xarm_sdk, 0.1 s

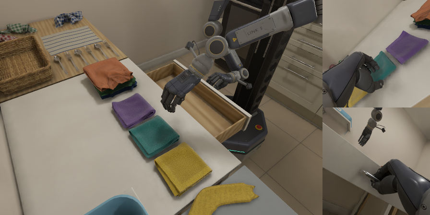R 343 29 696, 88 -3 -47, 47 -1 88, 0, tips 16 43 123, 23 51 126, 5 45 124, -13 49 122, -28 58 109. L 691 149 892, 10 -2 -99, -98 15 -10, 31, tips 15 -24 124, 21 -70 126, 4 -70 125, -12 -70 122, -28 -72 109. Base. Camera 1031 567 1415, -40 -58 -71, -82 57 0
right.set_servo_cartesian([343.3, 29.5, 696.2, 118.1, 0.3, 87.9])
right.set_gripper_position(0)
right.move_thumb(16.0, 42.9, 123.3)
right.move_index(22.7, 50.9, 125.5)
right.move_middle(4.6, 44.8, 123.6)
right.move_ring(-12.7, 49.0, 121.7)
right.move_little(-27.8, 58.3, 108.9)
left.set_servo_cartesian([691.1, 148.5, 892.1, -174.1, -0.3, -98.5])
left.set_gripper_position(274)
left.move_thumb(15.4, -23.7, 124.3)
left.move_index(20.9, -69.7, 125.5)
left.move_middle(4.2, -69.7, 125.3)
left.move_ring(-12.2, -70.0, 121.9)
left.move_little(-27.8, -71.7, 109.2)
base.move(0.0, 0.0, 0.0)

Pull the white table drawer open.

right.set_servo_cartesian([330.8, 29.9, 697.7, 118.5, 0.1, 87.6])
right.move_thumb(18.5, 63.6, 114.2)
right.move_index(20.1, 38.1, 120.4)
right.move_middle(4.8, 42.3, 122.2)
right.move_ring(-12.2, 47.0, 120.3)
right.move_little(-27.9, 54.9, 108.0)
left.set_servo_cartesian([690.6, 148.7, 892.5, -174.1, -0.3, -98.5])
left.set_gripper_position(275)
left.move_thumb(15.3, -23.8, 124.3)
left.move_index(20.9, -69.6, 125.5)
left.move_ring(-12.6, -70.4, 122.1)
left.move_little(-27.6, -71.5, 109.1)
base.move(0.0, 0.1, 0.0)
